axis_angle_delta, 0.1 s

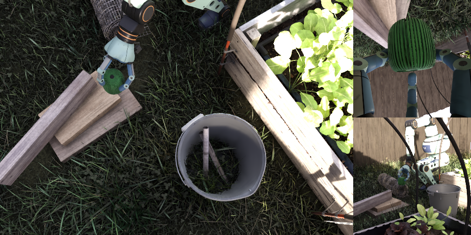R 565 264 310, 71 32 -62, 2 89 46, 65, tips 0 -48 147, 40 23 147, -23 14 144. Camera 592 717 1222, -16 -24 -96, -85 53 0

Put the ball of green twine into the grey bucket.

position: -0.7 5.3 2.8; rotation: 0.39 -0.10 0.92 4.1; gripper: 5.0; thumb: -0.1 1.2 -0.2; index: -1.2 -1.7 -0.4; middle: 0.0 0.0 0.0
